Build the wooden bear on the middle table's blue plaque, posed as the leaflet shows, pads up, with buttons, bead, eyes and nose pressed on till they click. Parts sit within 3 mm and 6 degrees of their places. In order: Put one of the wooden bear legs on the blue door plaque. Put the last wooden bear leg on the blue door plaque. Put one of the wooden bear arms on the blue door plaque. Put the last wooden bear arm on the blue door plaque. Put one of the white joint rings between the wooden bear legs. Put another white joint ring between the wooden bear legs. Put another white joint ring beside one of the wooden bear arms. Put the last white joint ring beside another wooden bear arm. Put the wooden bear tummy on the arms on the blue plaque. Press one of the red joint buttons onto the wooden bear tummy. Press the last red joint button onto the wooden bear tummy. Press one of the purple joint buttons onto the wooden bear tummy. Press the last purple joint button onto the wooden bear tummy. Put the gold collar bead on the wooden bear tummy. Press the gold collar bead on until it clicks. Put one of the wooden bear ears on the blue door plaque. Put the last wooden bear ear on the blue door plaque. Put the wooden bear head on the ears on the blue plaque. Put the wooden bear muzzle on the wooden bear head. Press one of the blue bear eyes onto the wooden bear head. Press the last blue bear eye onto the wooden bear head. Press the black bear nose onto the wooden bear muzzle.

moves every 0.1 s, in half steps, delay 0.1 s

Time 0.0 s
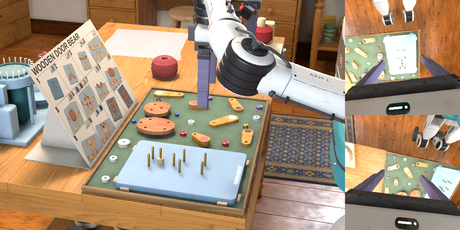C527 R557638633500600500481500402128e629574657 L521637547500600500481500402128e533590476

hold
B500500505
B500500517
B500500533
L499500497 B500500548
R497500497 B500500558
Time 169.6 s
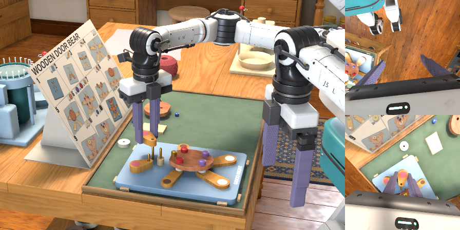C527 R485680569500600501581500558034e537621622 L552645466500600500521500402128e591597405

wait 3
R499502502
R500506504500498500500
R501508503
R500508500
R500508500
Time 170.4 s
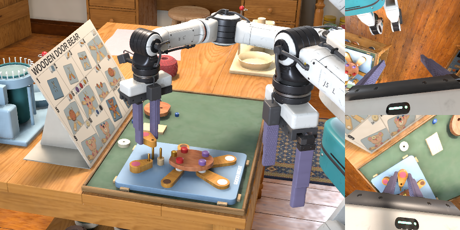C527 R485681569500600501581500559034e537622623 L552645466500600500521500402128e591597405

R500508500
R500506500
hold
hold
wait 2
R500510500
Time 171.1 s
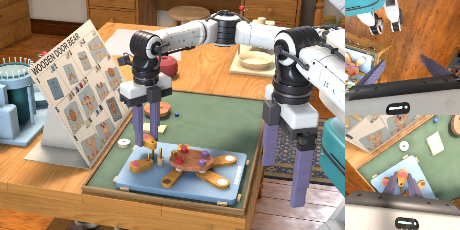C527 R485682569500600500581500559034e537622623 L552645466500600500521500402128e591597405

R500522500
R500532500
R500532500
R500526500
R500516500
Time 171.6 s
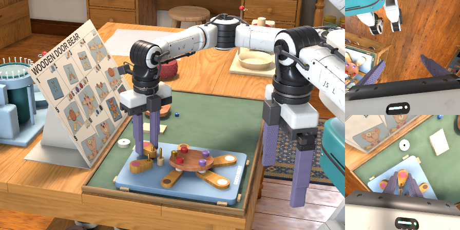C527 R485689569500600501581500559034e537625623 L552645466500600500521500402128e591597405

hold
R500502500
hold
hold
R500502500500500500510
R500502500500500500507
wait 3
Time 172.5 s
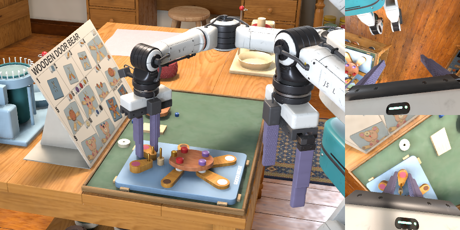C527 R485690569500600501581500559044e537626623 L552645466500600500521500402128e591597405

hold
R500492500
R500480500
R500460500
R499440502500498500500
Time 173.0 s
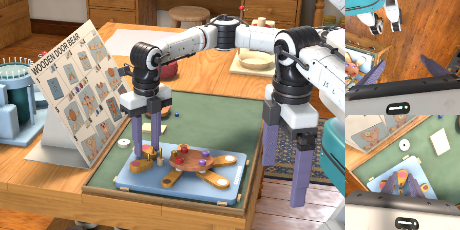C527 R485689569500600500581500559041e537625623 L552645466500600500521500402128e591597405

R501440513500494500500
R504454535500490500500e512476521
R505474562501484498540e525480537
R507490582501480498540e531494547
R507498595500476500540
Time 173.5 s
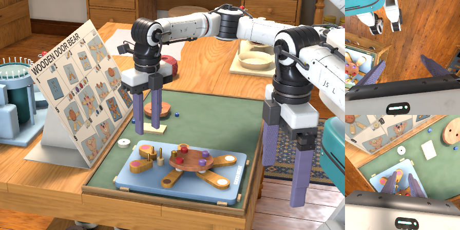C527 R486676579500600501575500567041e542619630 L552645466500600500521500402128e591597405

R509500603500472500540
R509500603500470500540
R509500603500470500528
R509500603502470501500
R509500603503470499500
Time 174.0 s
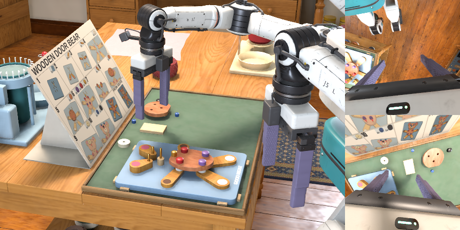C527 R488675605499600500556500583099e552620642 L552645466500600500521500402128e591597405

R508502600501470498500
R508504600500474500500
R507518587502476501500
R505540566502480501500
R503550541500484500500
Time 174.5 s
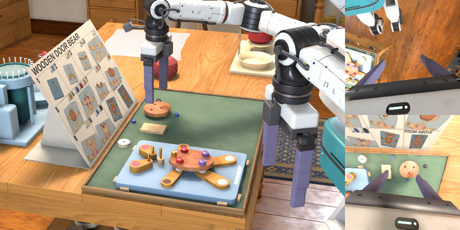C527 R490677632499600500532500595099e563621650 L552645466500600500521500402128e591597405

R500542520500490500500
R500524504
R500510500
R500502500
hold
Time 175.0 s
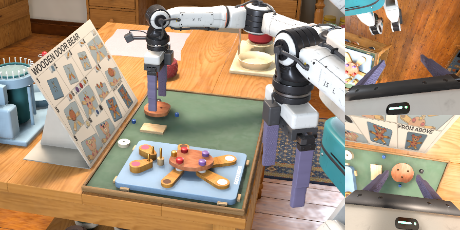C527 R491686637500600500525500597099e565623651 L552645466500600500521500402128e591597405

hold
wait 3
R500506500
R501514498
R501520498
R500522500
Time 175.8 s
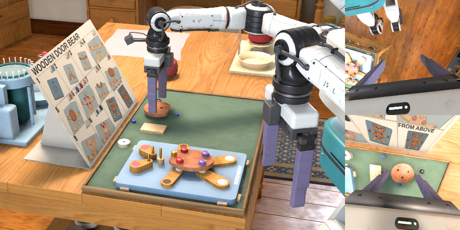C527 R491688637500600500525500597099e565624652 L552645466500600500521500402128e591597405

R500518500
R500514500
R500508500
hold
hold
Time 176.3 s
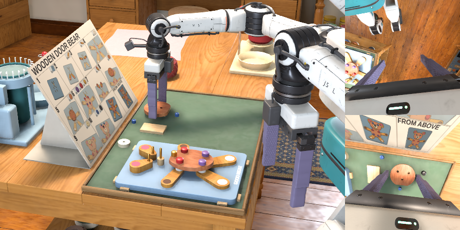C527 R491692637500600500525500597099e565624652 L552645466500600500521500402128e591597405

R500500500500500500474
hold
hold
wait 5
R500486500
R500468500
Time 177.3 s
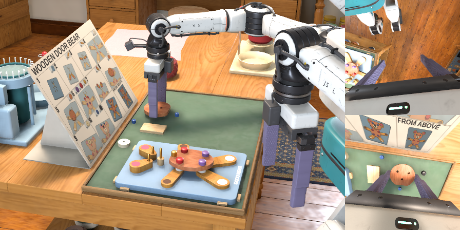C527 R491692637500600500525500597086e565624652 L552645466500600500521500402128e591597405

R500440496
R500422485
R500426456e483478488
R501446426e476480485 Le496508500
R502472404
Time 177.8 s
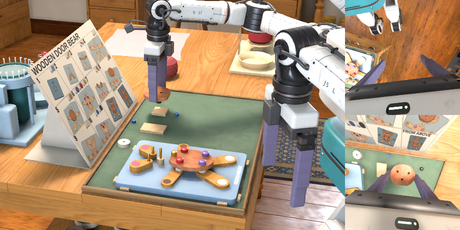C527 R491675630499600500525500597086e562620650 L552645466500600500521500402128e591598405

R501490395
R502498393
R502502393
R501502391
R501500391
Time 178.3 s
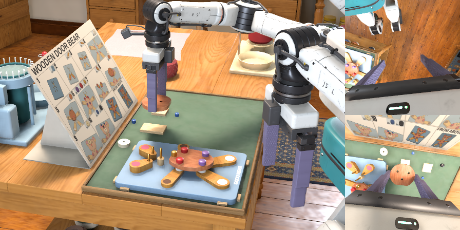C527 R491672604500600501525499597086e554620643 L552645466500600500521500402128e591598405

R500498393
R502500393e456492447
R502500393e459488444
R500500397
R500504412
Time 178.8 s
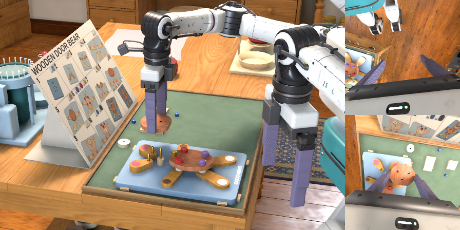C527 R492673571500600501525499597086e539618625 L552645466500600500521500402128e591599405

R501508430
R501518459
R499526482
R500518496
hold
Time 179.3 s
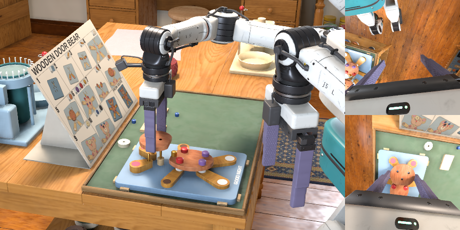C527 R492676558500600501525500597086e535619619 L552645466500600500521500402128e591598405

hold
R500500500
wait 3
R500504500
R499508497500502500500
R499508497
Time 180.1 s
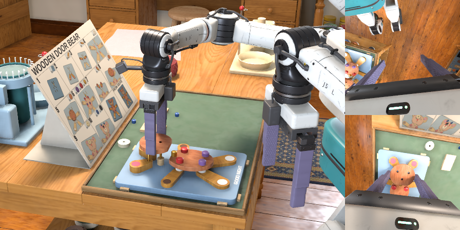C527 R492678558500600500525500597086e535620619 L552645466500600500521500402128e591598405

R500508500
R502512501
R500516500
R500516500
R500514500
